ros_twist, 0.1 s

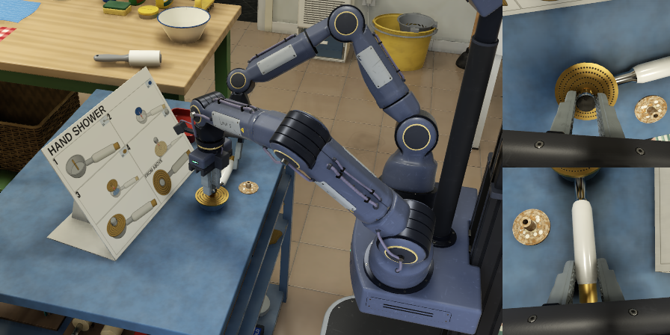R 536 -69 19, 0 53 -85, 100 0 0, 26. L 535 88 58, 0 0 -100, -36 -93 0, 24. Base. Camera 131 1280 1030, 20 -78 -59, -97 -26 1

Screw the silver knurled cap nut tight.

right_twist: {linear: {x: 0.000, y: 0.000, z: 0.000}, angular: {x: 0.00, y: 0.00, z: 0.00}}
right_gripper: {position: 0.000}
left_twist: {linear: {x: 0.000, y: 0.000, z: 0.000}, angular: {x: 0.00, y: 0.00, z: -0.06}}
left_gripper: {position: 0.035}
cmd_vel: {linear: {x: 0.000, y: 0.000}, angular: {z: 0.00}}
